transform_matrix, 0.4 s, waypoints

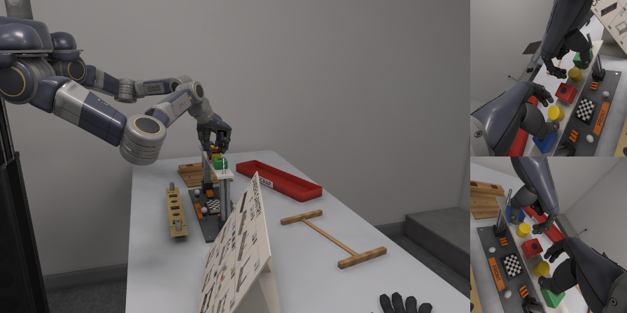R 557 38 1003, 1 0 -100, 81 59 0, 38, tips 15 20 124, 24 73 125, 6 72 126, -10 42 56, -22 41 51. L 556 154 1004, 1 0 -100, -85 53 0, 38, tips 15 -18 124, 24 -71 125, 6 -71 125, -10 -41 56, -22 -41 51. Base. Camera 372 -1140 1340, 20 94 -29, 98 -21 -2
right matrix: -0.586 0.810 0.007 0.557 0.810 0.586 -0.003 0.038 -0.006 0.004 -1.000 1.003; gripper: 0.038; thumb: 0.015 0.020 0.124; index: 0.024 0.073 0.125; middle: 0.006 0.072 0.126; ring: -0.010 0.042 0.056; little: -0.022 0.041 0.051
left matrix: -0.530 -0.848 0.005 0.556 -0.848 0.530 0.003 0.154 -0.006 -0.003 -1.000 1.004; gripper: 0.038; thumb: 0.015 -0.018 0.124; index: 0.024 -0.071 0.125; middle: 0.006 -0.071 0.125; ring: -0.010 -0.041 0.056; little: -0.022 -0.041 0.051
base: 0.000 0.000 0.000

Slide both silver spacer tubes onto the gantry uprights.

right matrix: -0.417 0.909 0.005 0.507 0.909 0.417 -0.004 -0.003 -0.006 0.003 -1.000 1.027; gripper: 0.046; thumb: 0.015 0.016 0.124; index: 0.024 0.076 0.125; middle: 0.006 0.078 0.126; ring: -0.010 0.040 0.062; little: -0.022 0.039 0.056
left matrix: -0.355 -0.935 0.001 0.507 -0.935 0.355 -0.001 0.193 0.001 -0.001 -1.000 1.027; gripper: 0.046; thumb: 0.015 -0.017 0.124; index: 0.024 -0.078 0.125; middle: 0.006 -0.077 0.125; ring: -0.010 -0.041 0.062; little: -0.021 -0.039 0.059
